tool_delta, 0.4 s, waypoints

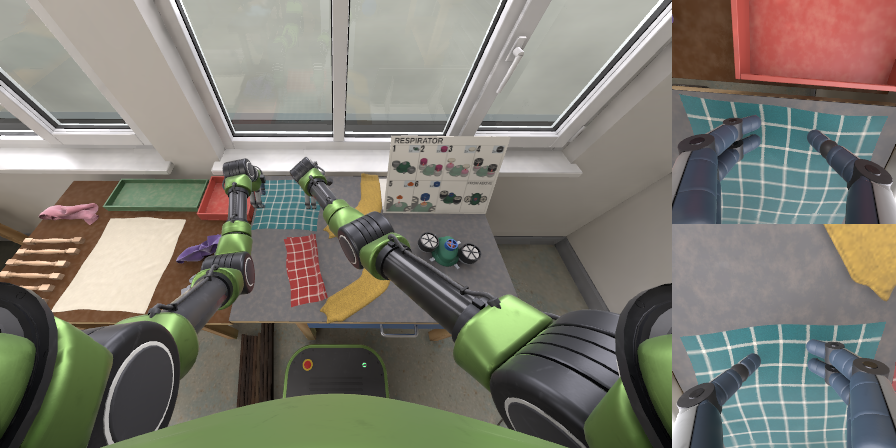R -96 771 612, 0 100 0, -2 0 -100, 50, tips 0 -34 146, 12 33 147, -12 33 147. L -304 773 617, 0 100 0, 2 0 100, 50, tips 0 34 145, 12 -33 147, -12 -33 147. Base. Head 0 57. Camera 1569, 0 84 54, 100 0 0

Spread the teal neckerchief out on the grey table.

R507497522500500500501t500500500i500501500m500500500 L499503520500500500501t500500500i500499500m500500500 B500500500
